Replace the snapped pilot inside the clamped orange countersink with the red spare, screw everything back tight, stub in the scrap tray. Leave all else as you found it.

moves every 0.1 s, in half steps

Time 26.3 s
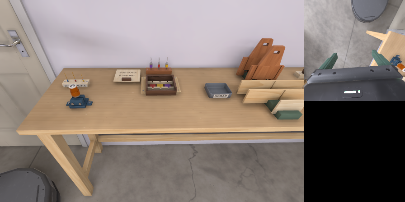C542 R403575289500600500462500593110e320484314

R498498502
B500499502
B500496506
B499492511
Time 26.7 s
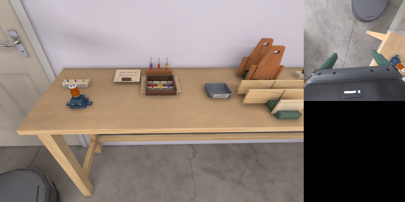C542 R404575290500600500461500592110e320484314

R500500498 B499487517
B499483522
B499479528
B499476533
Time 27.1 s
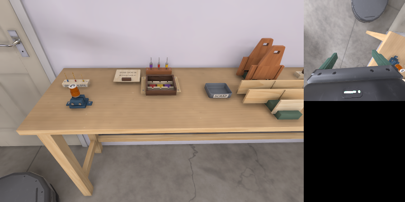C542 R407575291500600500456500590110e323484310

B498472538
B498468543
B499465548
B499462553
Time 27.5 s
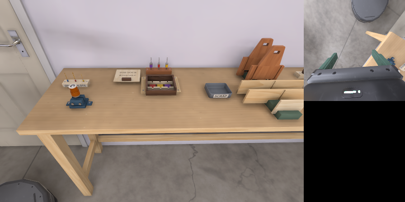C542 R414575295500600500444500583110e327484302

B499459557
B498455561
B498453564
B499450568
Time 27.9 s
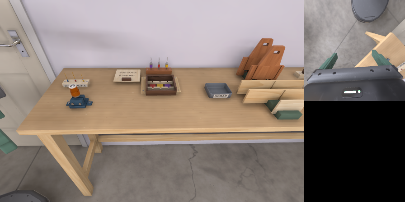C542 R422575302500600500430500571110e336484293

B499448571
B499446574
B499444577
B500442579
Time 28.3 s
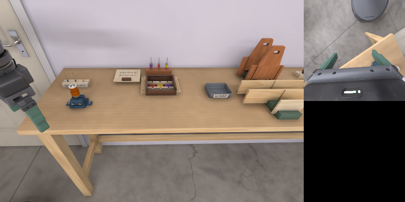C542 R430575312500600500415500553110e348484284

B500441580
B499441581
B499440583
B500439583
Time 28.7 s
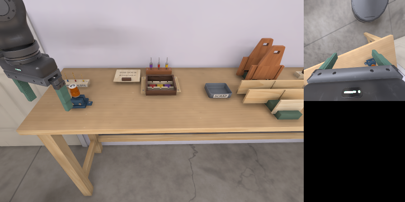C542 R436575328500600500404500527110e364484278

B500439583
B499439583
B499439583
B499440582
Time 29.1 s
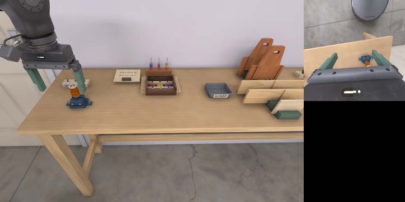C542 R439575342500600500400500501110e381484276

B500441581
B500442580
B499444578
B499446575
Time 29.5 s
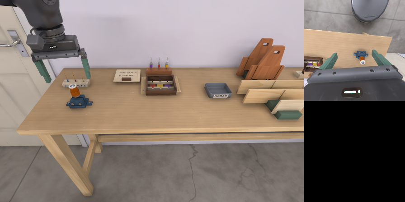C542 R437575356500600500403500477110e397484278

B499447572
B499449569
B499452565
B499455562
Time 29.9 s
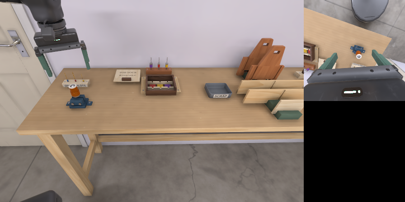C542 R433575367500600500409500459110e411484283

B498458558
B498461554
B499464549
B499467545
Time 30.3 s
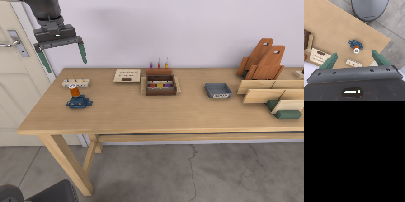C542 R428575375500600500417500444110e421484289

B498471540
B498475535
B499478530
B499482525
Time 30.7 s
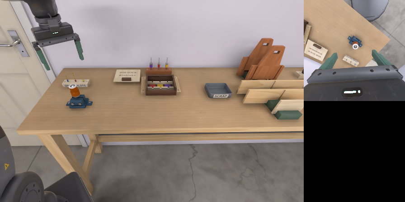C542 R424575380500600500424500435110e426484294

B499486519
B499490513
B500494507
hold
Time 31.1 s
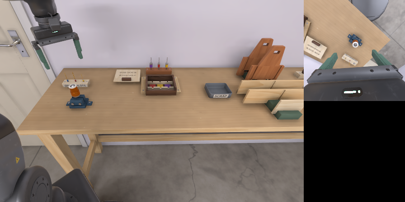C542 R423575382500600500427500432110e428484296

hold
hold
hold
R498498498500530500460
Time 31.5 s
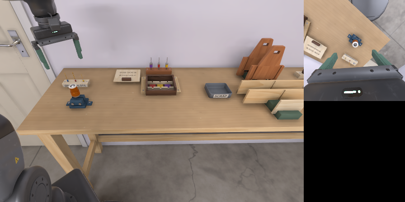C542 R422575382500600500424500434110e428484296

R498498498500562500460
R496500497500582500460
R496500497500594500500
R496500497500600500471
